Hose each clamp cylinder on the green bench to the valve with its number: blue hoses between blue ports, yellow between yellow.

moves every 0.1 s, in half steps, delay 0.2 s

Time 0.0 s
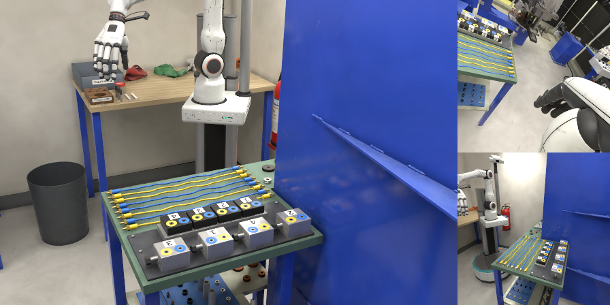C524 R393619710501600500487500401137t521485675i530648677m506649678r482650673l460647646e485537784

hold
R500494500
R500480500e500482500
R502464500e500464500
R500452502e502456500
R500450502e502458500
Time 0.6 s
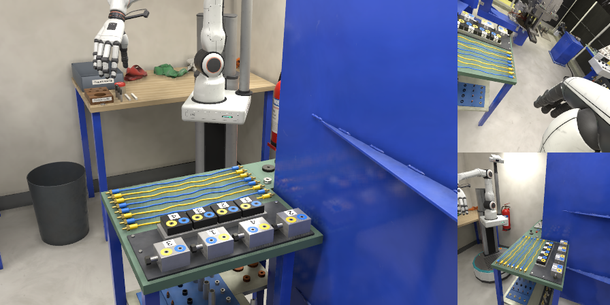C524 R393616710501600500487500401137t521485675i530648677m506649678r482650673l460647646e485536784

R500452500e500458500
R502458500e500458500
R502464500e500458500
R500478500e498466498
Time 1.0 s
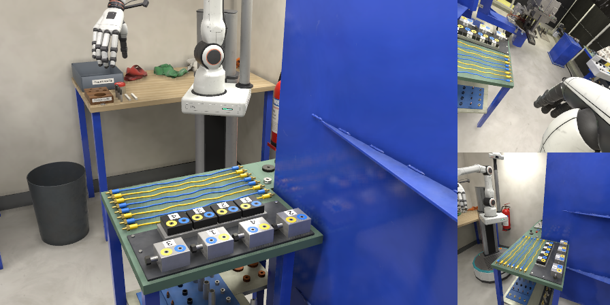C524 R393605710501600500487500401137t521485675i530648677m506649678r482650673l460647646e485526784

R500494500
hold
hold
hold
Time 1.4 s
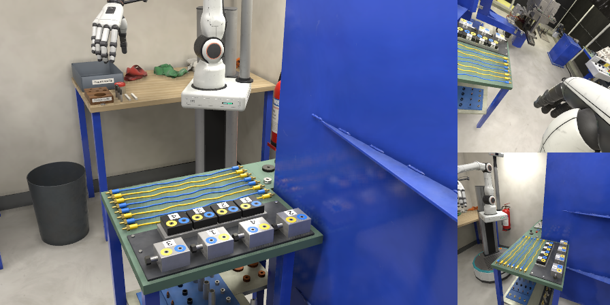C524 R393602710501600500487500401137t521485675i530648677m506649678r482650673l460647646e485520784

hold
B501498501
B504494504
B508488508
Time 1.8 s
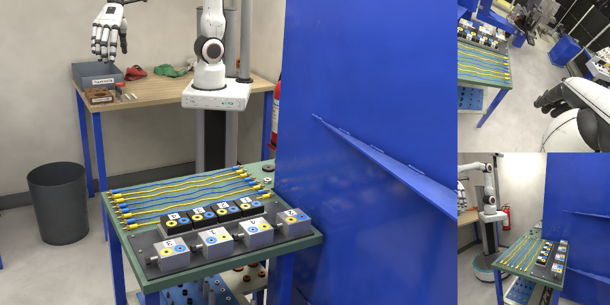C524 R393602710501600500487500401137t521485675i530648677m506649678r482650673l460647646e485520784

B512482512
B516476516
B521470520
B525464523
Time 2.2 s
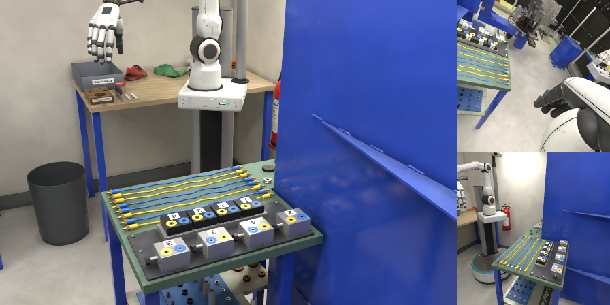C524 R389602705501600500489500401137t521484675i530648677m506649678r482650673l460647646e480520782

B527460526
B530455530
B533452532
B536449534
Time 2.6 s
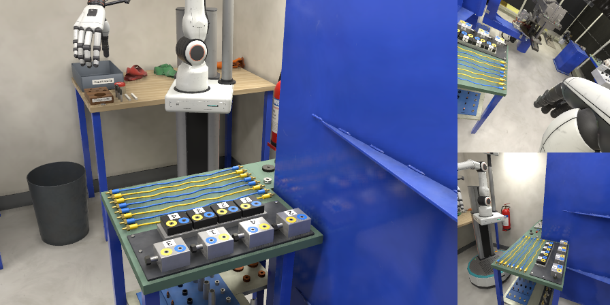C524 R379602689501600500497500400137t521484675i530648677m506649678r482650673l460647646e465520773

B538447536
B539444538
B541441540
B542441540
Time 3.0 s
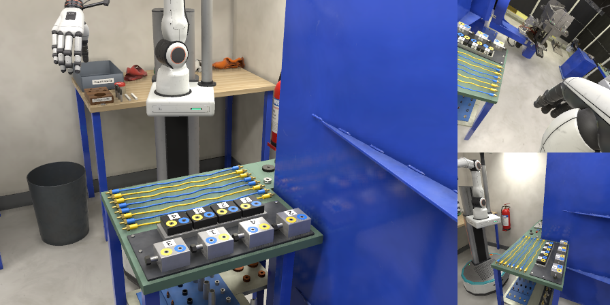C524 R367602666501600500507500400137t521484675i530648677m506649678r482650673l460647646e444520759

B542441540
B542440540
B541442539
B541443539
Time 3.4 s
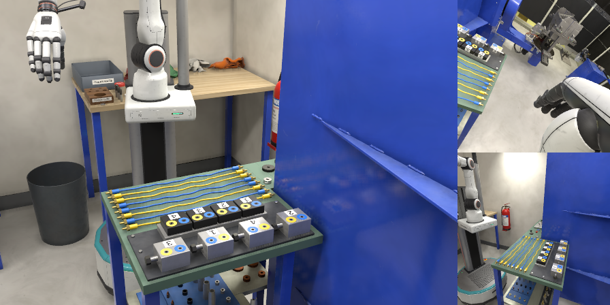C524 R356602637501600500519500402137t521484675i530648677m506649678r482650673l460647646e422520739

B538446536
B536448535
B534451533
B531455530
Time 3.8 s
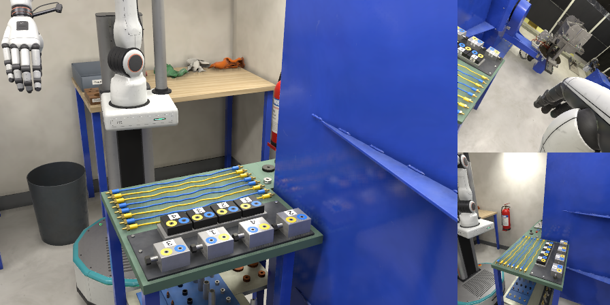C524 R349602610501600501530500405137t521484675i530648677m506649678r482650673l460647646e402520718

B528460527
B524464524
B520470520
B517475517
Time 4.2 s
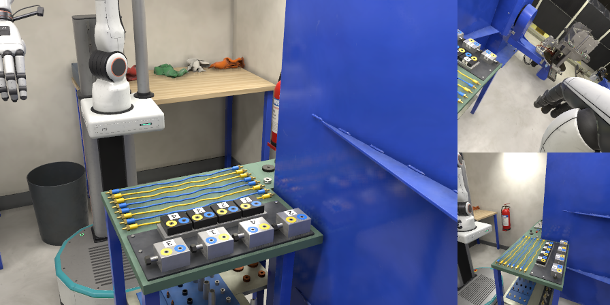C524 R345602587501600501539500408137t521484675i530648677m506649678r482650673l460647646e389520700

B514480513
B509486509
B505492505
hold
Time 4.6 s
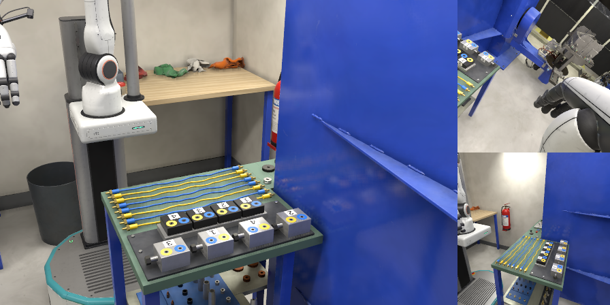C524 R344602576501600501543500410137t521484675i530648677m506649678r482650673l460647646e382520689

hold
hold
hold
hold
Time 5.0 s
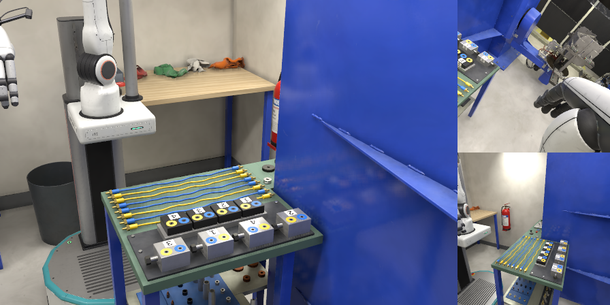C524 R344602575501600501543500410137t521484675i530648677m506649678r482650673l460647646e380520687

E501507
E504529
E509560
E512585
E513593
E511579
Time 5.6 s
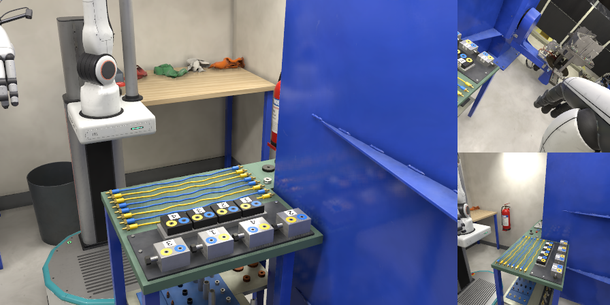C524 R344602575501600500543500410137t521484675i530648677m506649678r482650673l460647646e381520687

hold
hold
hold
hold
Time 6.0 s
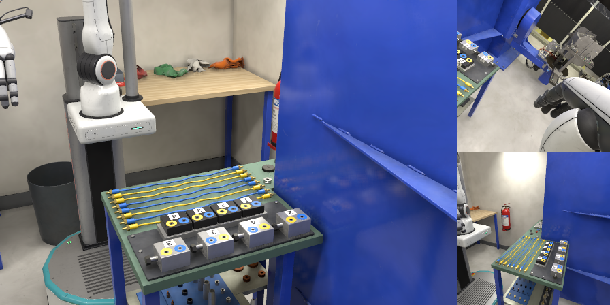C524 R344602575501600500543500410137t521484675i530648677m506649678r482650673l460647646e381520687

hold
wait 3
Ri498500500m500486500r500495501
Ri495500500m500451489r500467498l502482507
Ri493500499m502423457r502419471l506440504
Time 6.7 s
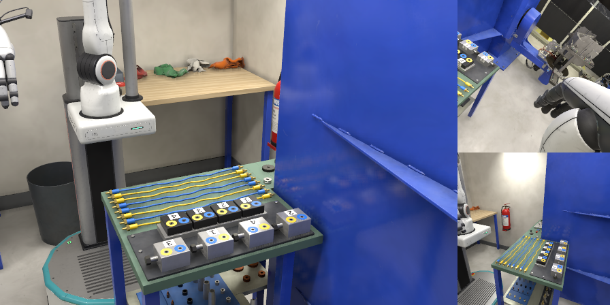C524 R344602575501600500543500410137t521484675i530648677m506649678r482650673l460647646e381520687

Ri494500499m503433436r503417436l510413472
Rm504466448r503449428l508433436
Rr501487452l503471440
Rm500497490r501500483l500498467
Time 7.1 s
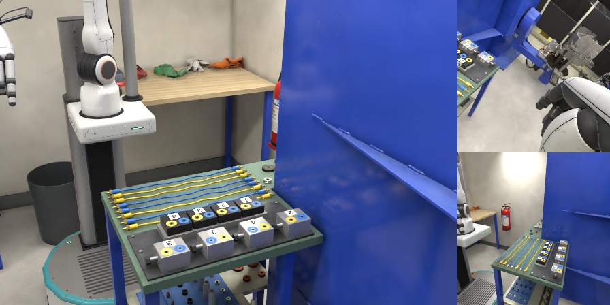C524 R344602575501600501543500410104t521484675i523648676m507571636r484569643l466583648e381520687

Rm500500493r500501495l501500494
Rm500500495l501500497
Ri500498501l501501497
R526510494501500498500t500506501i500487502
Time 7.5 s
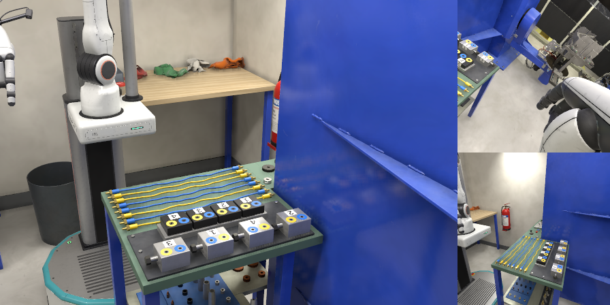C524 R344602575501600500543500410100t521484675i522648676m509561608r486557595l469555587e381520687

R568526485502500497500t500511501i500481502
R597536479502500497500t500512501
R602536477502500497500t500513500i500489500
R604538478503500495500t500513500i500488500
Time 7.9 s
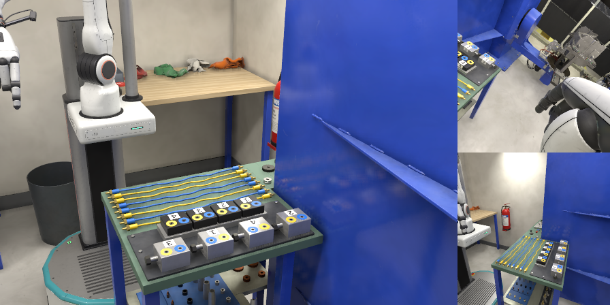C524 R351604573502600502543501410087t521490676i522635678m509562606r486557594l470555585e381520688

R603540480501500494500t500513500i500488500
R603538485498500495500t500513500i500488498
R604536487498500495500t500512500i500488490
R604536490499500493500t500510499i500488483
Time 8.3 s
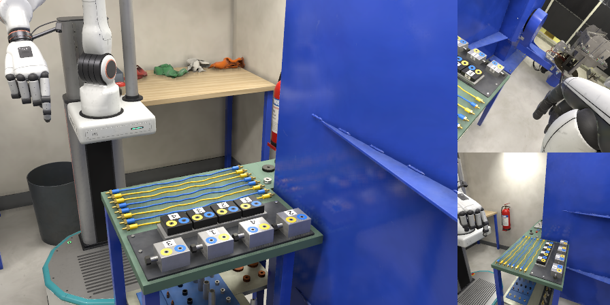C524 R373613569504600505543503410063t522507677i522619678m509562606r486557594l470556585e380520688

R607538494499500493500t500509494i502489482
R607538498499500493500t500510486i502490489
R604536503498500492500t501509483i502490495
R603536508498500492500t500503491i501491499
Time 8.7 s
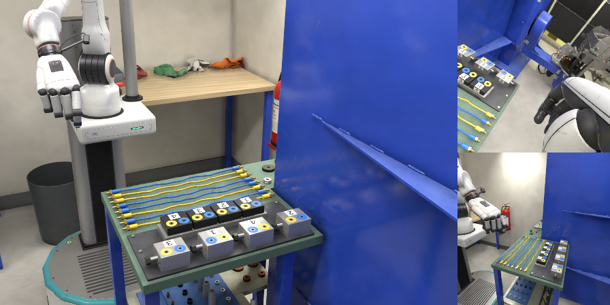C524 R395621566507600507543503410040t522521675i522602661m509562606r486557594l470555585e378520686

R605534513498500492500t501506491
R606536520499500493500t501510495
R604534527499502493500t502511495
R600534534500500491500t501508499
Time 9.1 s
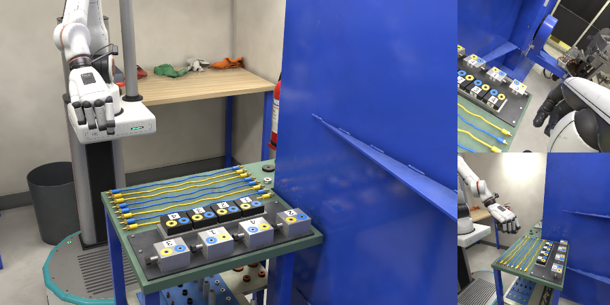C524 R418629567511599507544502410025t522530660i525591657m509562606r486557594l470556585e378520682

R597534539500500491500
R596534545500500491500t500502500
R592534552500500491500t500499499i500498499
R587536561500500491500t501504497i501493497m500500497r500500497l500500497
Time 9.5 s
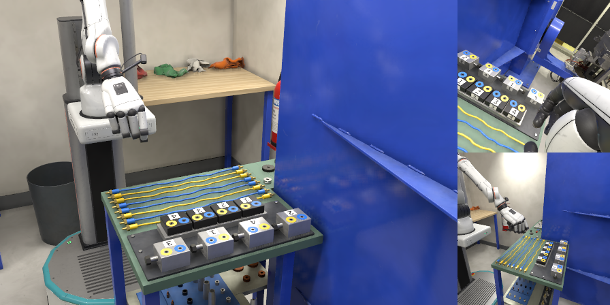C524 R437636573514599508544501410014t524541655i525591657m509562606r486557594l470556585e380520678

R584534566500500491500t500500499i500498499m500501500r500500499l500500499
R579532572503500490500t500501501i499502501m500500501r500500501l500500501
R575534579505500491500i499504502r500500502
R568532582505498491500
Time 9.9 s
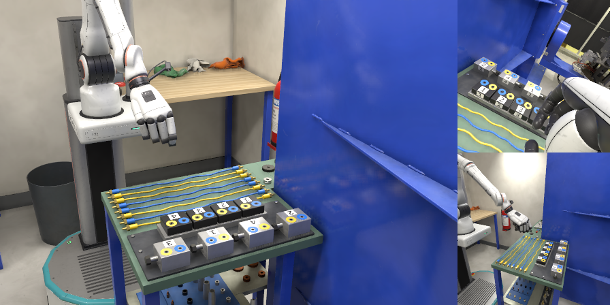C524 R458645585519598508543499410009t524544653i525587655m509562604r486557592l470556583e383520676

R565530585504498493500
R563530588504500493500
R561532592505500491500
R556532596505500491500
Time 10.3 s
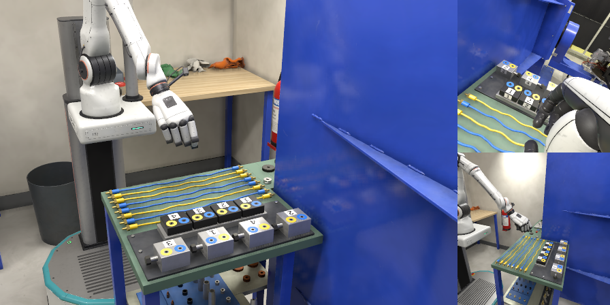C524 R473654602523597511544500410012t524543655i524590657m509562606r486557594l469556585e387521674

R553532594503500490500
R553536594501500489500
R552542591500500488500
R553548590496500486500
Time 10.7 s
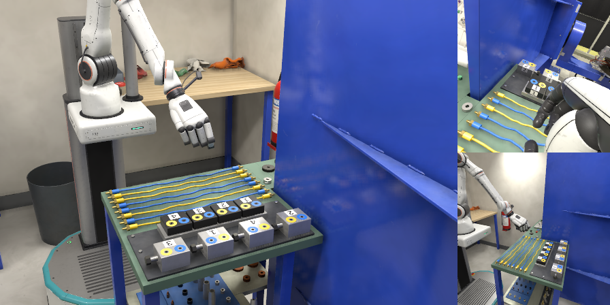C524 R485662621528595513544499410012t524543655i524590657m509562606r486557594l469556585e394522674

R551552584491498483500
R544552564491498483500
R537548539493498484500
R529540521496500486500
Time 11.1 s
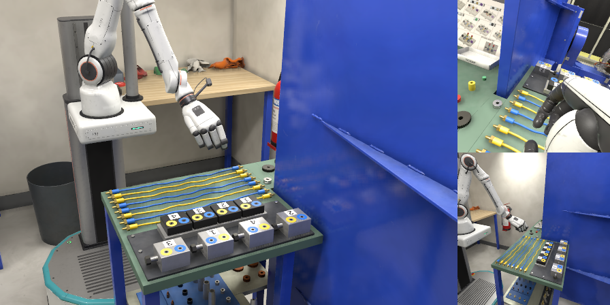C524 R497672639536593508543491410012t524543655i524590657m509562606r486557594l469556585e409526675

R522534510499500490500
R513524505498500495500
R504510500
hold
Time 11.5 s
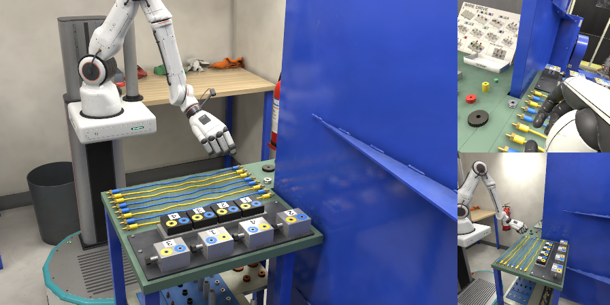C524 R505681645544590504542484411012t524543655i524590657m509562606r486557594l469556585e425533675

hold
hold
hold
hold
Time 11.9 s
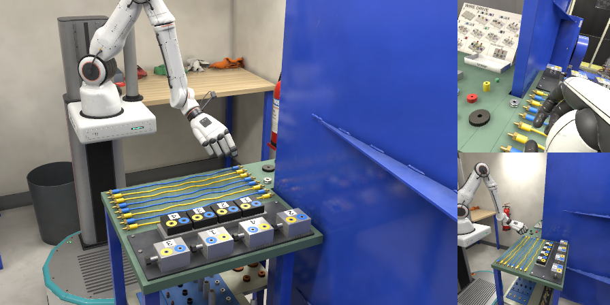C524 R505683645544590504542483411012t524543655i524590657m509562606r486557594l469556585e427535675

R496498500
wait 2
R498504499t500502500i500499500
R498538503501498498500t500506500i501495500
R496572507
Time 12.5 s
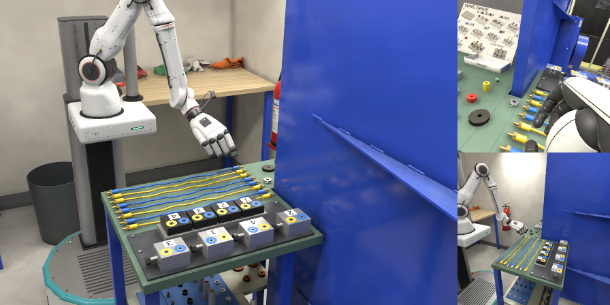C524 R505683645544590504542483411012t524543655i524590657m509562606r486557594l469556585e427535675

R496572507i500494500
R495548504t500502500i500494500
R496526503i500494500
R496516500t500502500i501494500
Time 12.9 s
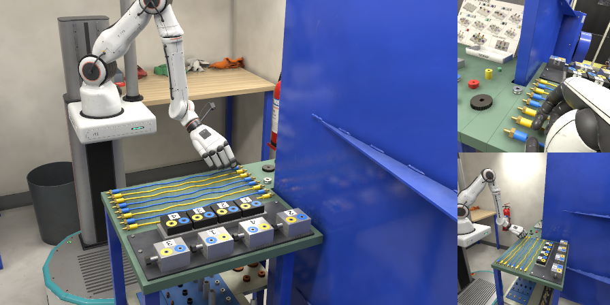C524 R505695646545589504543483411003t524549655i525585657m509561606r486557594l469556585e438543673

Rt500503500i501494500
R498504499t500503500i501494499
Rt499503500i500494499
Rt499503501i500494499
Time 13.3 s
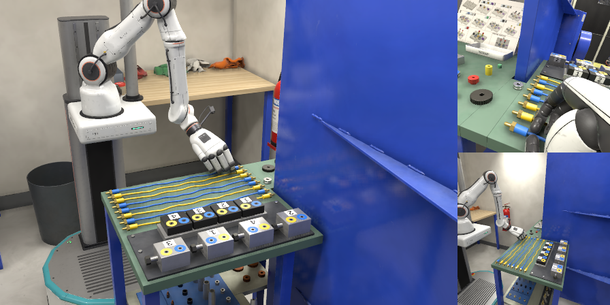C524 R505698646545589504543483411000t525552654i526578658m509561606r486557594l469556585e441547673

Rt499503501i501495499
Rt499499500i500499499
Rt500509496i502490494m500500498r500500498l501500498
Rt502518490i504481487m500499495r500500496l501500496
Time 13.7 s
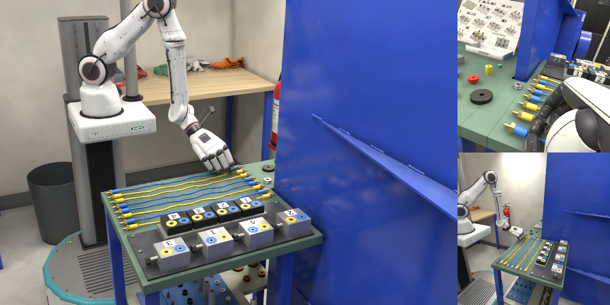C524 R505698646545589504543483411000t525554655i526575658m509561605r486557594l469556585e441547673

Rt503525486i506475482r500500496
R498498499500496500500m500500495r500500496l501501496
R496476500499486497500m500500495r500500496l501501496
R494452499499474493500t503522487i505477484r500501496
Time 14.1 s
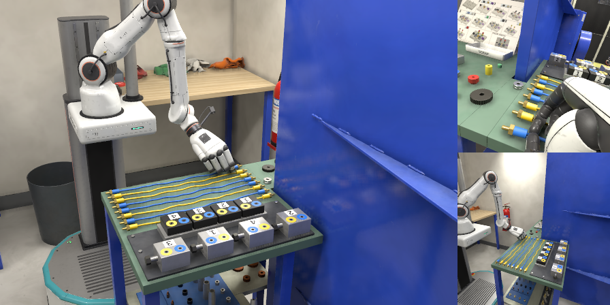C524 R505698646545589504542483411000t525555654i527574657m509561601r486557590l470556582e441547673

R492440498500468491500t503523487m500500496r500501496l500501497
R495440497500466491500t503524486i506475482m500500496r500501496l500501497
R498438495497464489500m500500496r500501496l500501497
R498438492494466490500m500501496r500501496l500501497
